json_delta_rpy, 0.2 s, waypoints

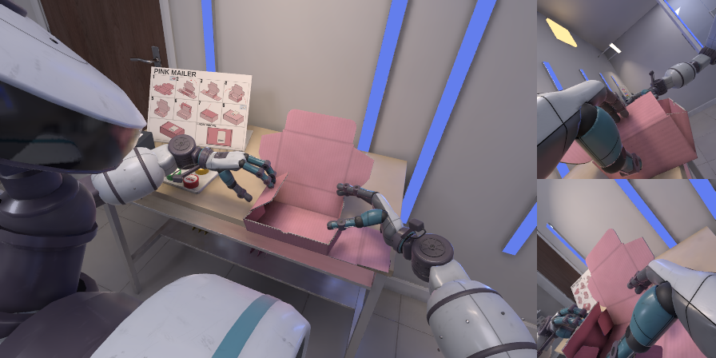R 715 -191 909, -4 98 -21, 99 6 11, 119, tips 21 -14 152, 30 130 153, 6 130 155. L 709 46 890, 11 -72 -69, -8 68 -73, 76, tips 21 -10 154, 30 -106 155, 6 -106 155. Base. Camera 43 -249 1445, 76 30 -58, 39 -92 4

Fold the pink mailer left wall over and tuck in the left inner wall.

{"right": {"position": {"x": 0.0, "y": 0.2, "z": -3.1}, "thumb": {"thumb_x": 0.0, "thumb_y": -0.1, "thumb_z": 0.3}, "index": {"index_x": -0.1, "index_y": -0.7, "index_z": 0.0}, "middle": {"middle_x": 0.1, "middle_y": -0.5, "middle_z": -0.2}}, "left": {"position": {"x": 0.1, "y": -0.3, "z": -0.7}, "rotation": {"roll": 0.2, "pitch": 0.0, "yaw": 0.0}, "grip": 0.63, "thumb": {"thumb_x": 0.1, "thumb_y": 0.2, "thumb_z": 0.0}, "index": {"index_x": 0.0, "index_y": 2.1, "index_z": 0.1}, "middle": {"middle_x": 0.0, "middle_y": -0.2, "middle_z": 0.0}}, "base": {"forward": 0.1, "left": 0.0, "turn_left": 0.0}}
